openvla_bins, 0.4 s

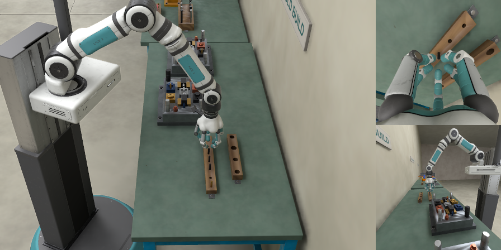R 88 72 1828, -2 77 64, 97 16 -17, 27, tips 0 -21 146, 21 -7 146, 12 17 147, -13 18 147, -21 -6 146. Base. Camera 2164, 1 -77 -64

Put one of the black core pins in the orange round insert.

128 141 139 128 128 128 28 128 132 128 125 129 128 126 125 128 131 124 128 132 129 128 128 128 128
